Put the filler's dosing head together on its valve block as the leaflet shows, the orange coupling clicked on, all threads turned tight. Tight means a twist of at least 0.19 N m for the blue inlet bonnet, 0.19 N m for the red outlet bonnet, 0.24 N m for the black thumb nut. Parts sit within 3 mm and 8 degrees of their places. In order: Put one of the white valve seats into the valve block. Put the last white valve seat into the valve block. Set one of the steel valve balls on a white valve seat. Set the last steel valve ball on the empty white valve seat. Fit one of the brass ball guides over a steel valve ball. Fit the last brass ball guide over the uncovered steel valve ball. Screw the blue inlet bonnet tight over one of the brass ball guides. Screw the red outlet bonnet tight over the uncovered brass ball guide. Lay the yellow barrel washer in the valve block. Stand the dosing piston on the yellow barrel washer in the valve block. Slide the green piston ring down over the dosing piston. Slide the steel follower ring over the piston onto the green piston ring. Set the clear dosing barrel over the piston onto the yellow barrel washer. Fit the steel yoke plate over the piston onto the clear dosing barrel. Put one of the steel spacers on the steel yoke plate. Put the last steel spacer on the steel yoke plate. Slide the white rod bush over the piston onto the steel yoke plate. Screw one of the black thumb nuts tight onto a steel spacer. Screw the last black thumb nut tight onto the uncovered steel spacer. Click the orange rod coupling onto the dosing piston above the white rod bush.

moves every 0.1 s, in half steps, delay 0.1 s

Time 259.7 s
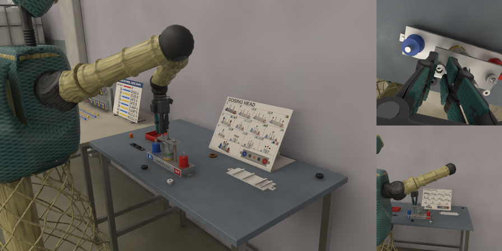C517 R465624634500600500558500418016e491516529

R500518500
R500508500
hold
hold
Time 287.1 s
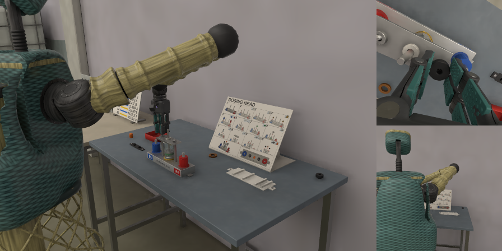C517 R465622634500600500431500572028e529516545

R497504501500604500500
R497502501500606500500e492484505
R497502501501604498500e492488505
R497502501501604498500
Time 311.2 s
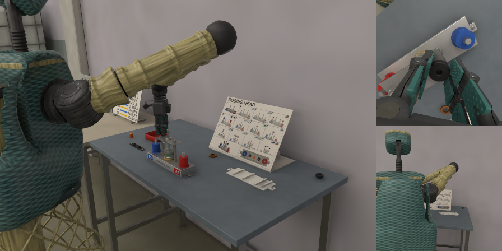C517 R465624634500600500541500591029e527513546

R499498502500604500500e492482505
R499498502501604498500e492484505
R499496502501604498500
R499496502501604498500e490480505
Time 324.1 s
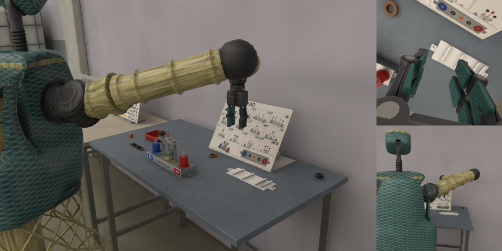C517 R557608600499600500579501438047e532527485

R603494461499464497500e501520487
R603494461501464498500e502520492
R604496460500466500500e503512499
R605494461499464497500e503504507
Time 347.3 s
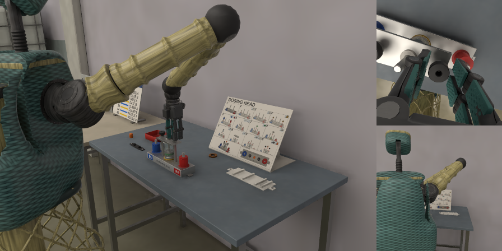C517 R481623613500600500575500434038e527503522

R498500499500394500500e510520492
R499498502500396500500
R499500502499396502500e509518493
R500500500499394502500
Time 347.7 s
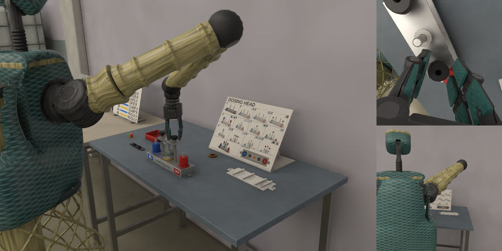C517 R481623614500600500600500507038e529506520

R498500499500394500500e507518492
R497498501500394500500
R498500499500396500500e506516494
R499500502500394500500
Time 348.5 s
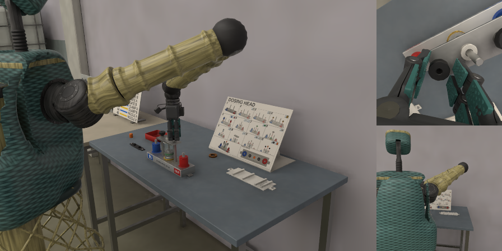C517 R481623613500600500493500600038e531512518

R497500501500394500500
R497500501500394500500e505514496
R500500500500394500500
R500500500499394502500e505512496
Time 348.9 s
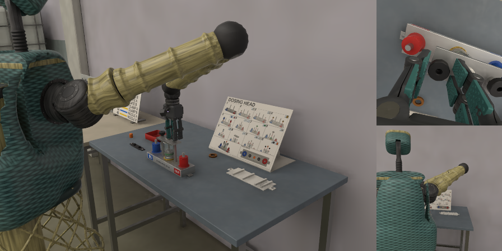C517 R480623613500600500431500572038e532514517

R500498500499394502500
R497500501500416500500e504510498
R497500501500454500500
R498500499500482500500
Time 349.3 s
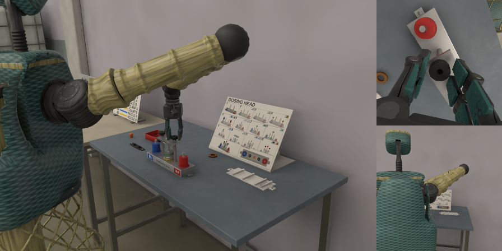C517 R480623613500600500401500514038e533516517

R500498500
hold
R499498502500500500485
hold
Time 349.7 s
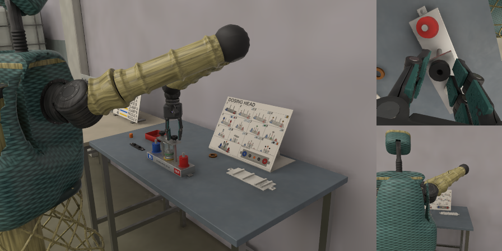C517 R481623613500600500400500509036e533516517

hold
R500500500
R500500500500508500500
R500500500500542500494
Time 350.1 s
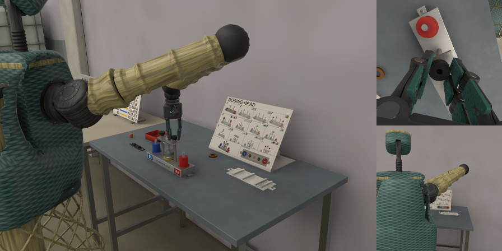C517 R480623613500600500401500511029e533516517

R500500500500580500500e497492501
R500500500501600498500e497492501
R500500500501604498500e497496505
R500500500498604499500
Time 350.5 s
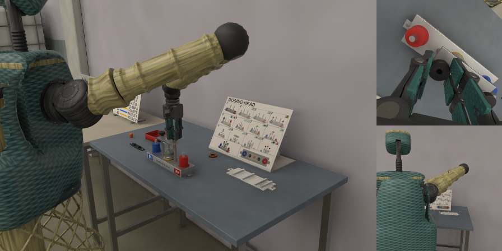C517 R481623613500600500423500564029e532515517

R500500500498604499500e496488507
R499500502499602497500
R499500502499602497500e496488507
R499500502498604499500
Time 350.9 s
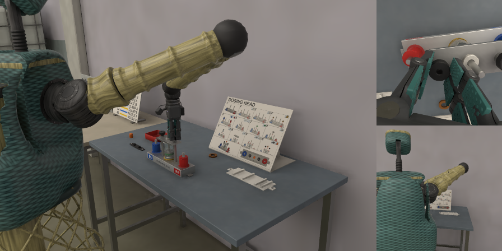C517 R481623613500600500489500599029e532513518

R499500502498604499500e496488507
R499500502498604499500
R499500502498604499500e495486509
R499500502498602499500
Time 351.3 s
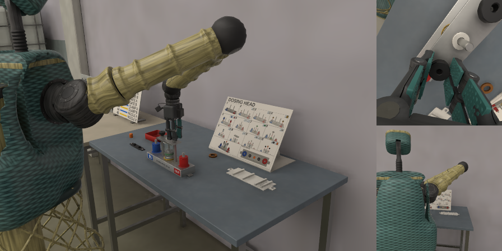C517 R481623613500600500569500572028e530510519

R499498502500602500500e493486508
R501498503500604500500e494488506
R501498503498604499500e493486508
R501498503499604497500e493484508
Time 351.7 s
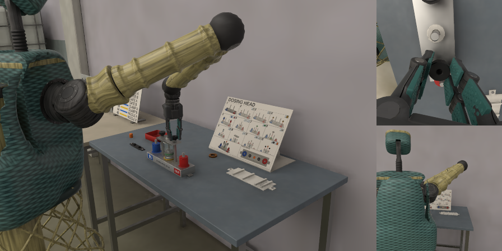C517 R480623613500600500599500514028e529507520

R501498503501604498500
R501498503501604498500e490480508
R501498503499604497500e492482509
R501498503501604498500
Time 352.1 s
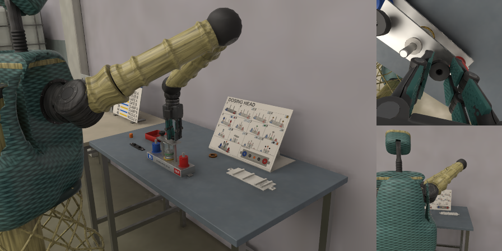C517 R480623613499600500574500433028e527503521

R501498503501604498500e488474509
R502498501499602497500e489478510
R503498502499604497500
R503498502499604497500e486474512
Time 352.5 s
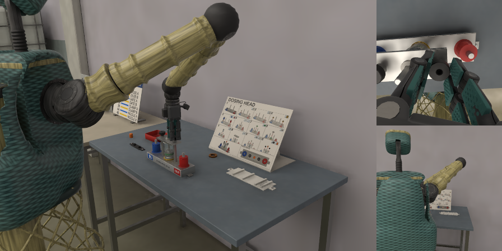C517 R480623613499600500507500400028e525498523

R503498502499604497500
R503498502498602499500e485474514
R502496501498572499500
R502496501499532497500
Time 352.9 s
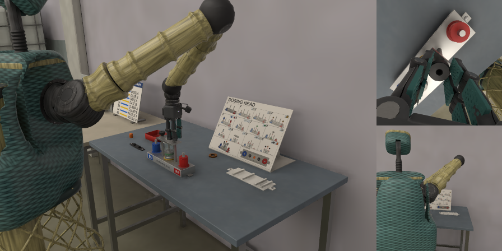C517 R480624613499600500442500419028e522494525

hold
hold
R502496501498504499500
R502496501498508499500
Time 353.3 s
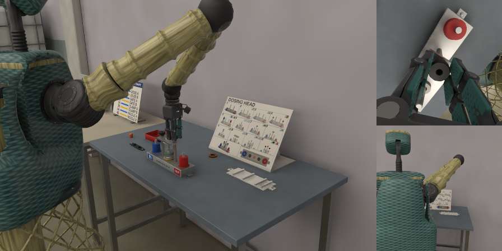C517 R480624613500600500439500421028e522493526

hold
hold
R502496501500500500510
hold
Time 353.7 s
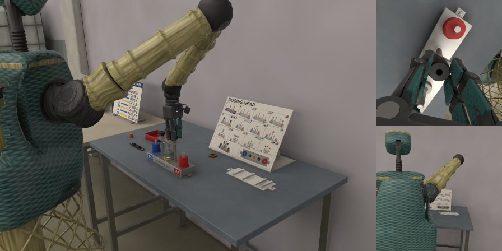C517 R480623613499600500436500423033e521493526

hold
hold
R499500502498496499500e503504502
R500502500498482499500e505508499
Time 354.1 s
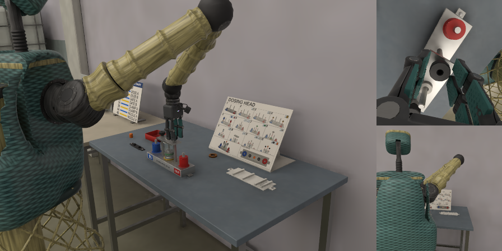C517 R481623613500600500436500423038e522493526

R500502500500464500500
R498502499500434500500e512520491
R497500501500408500500
R498500499500398500500e514524488
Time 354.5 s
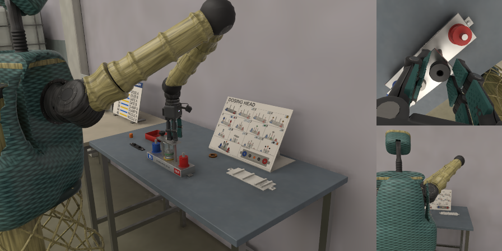C517 R481623613500600500468500405038e523495525

R500500500500396500500
R500500500499394502500e513524489
R499498502499394502500
R497500501500396500500e511522490
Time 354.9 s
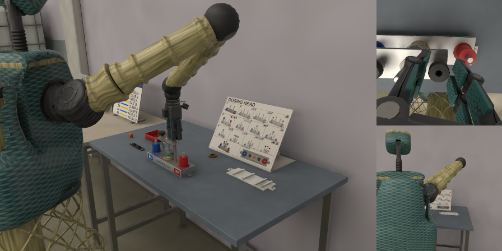C517 R481623613500600500553500415038e526501523

R497500501500396500500
R498500499500394500500e511520490
R500498500500394500500
R500500500499394502500e510518492
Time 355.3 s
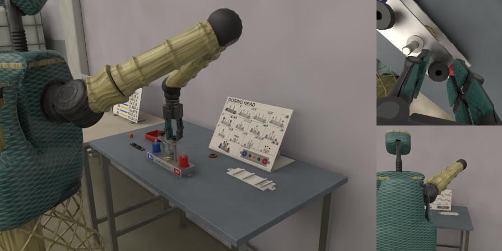C517 R481623613500600500595500468038e528504521

R497500501499396502500
R497500501500396500500e509520493
R499498502500394500500
R500500500500394500500
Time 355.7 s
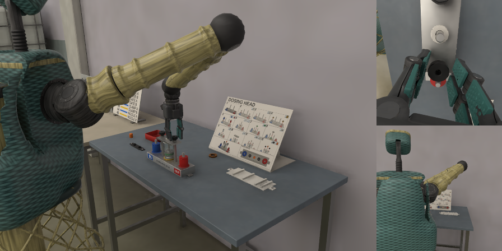C517 R481623613500600500585500553038e530509520

R500500500502394501500e505516491
R498500499499394502500
R498500499499396502500e506516494
R499500502500394500500
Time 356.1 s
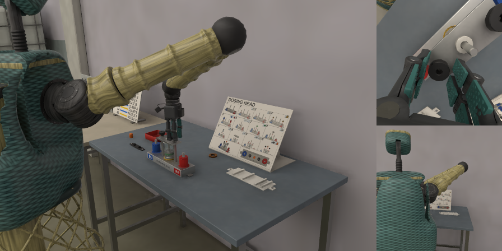C517 R481623613500600500522500598038e531511519

R499500502500394500500e508516495
R497498501500394500500
R498500499501396503500
R498500499501396503500e504512493
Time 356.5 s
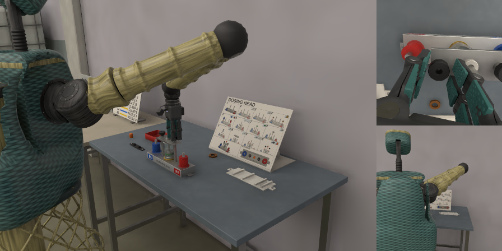C517 R481623613500600500447500585038e532514518

R500500500500394500500
R500500500500394500500e504512498
R497498501500400500500
R497500501500432500500
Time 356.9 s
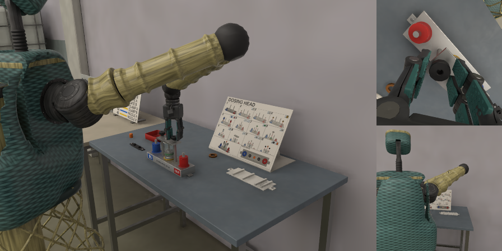C517 R481623613500600500403500523038e533516517

R500500500500470500500
R500500500500492500500
hold
hold
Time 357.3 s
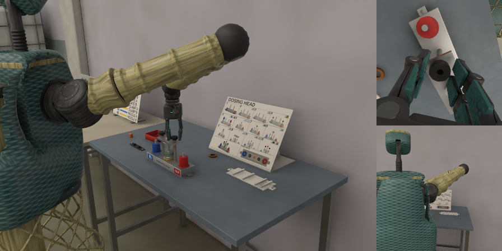C517 R481623613500600500400500510038e533516517

R499500502500500500485
hold
hold
R500498500
R500498500500506500500
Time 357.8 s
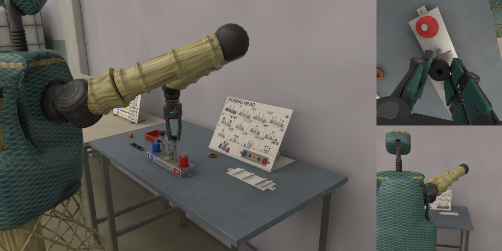C517 R480624614500600500400500509029e533516517

R500498500500542500494e501502494
R500498500500582500500
R500498500500600500500e497494501
R500498500501604498500
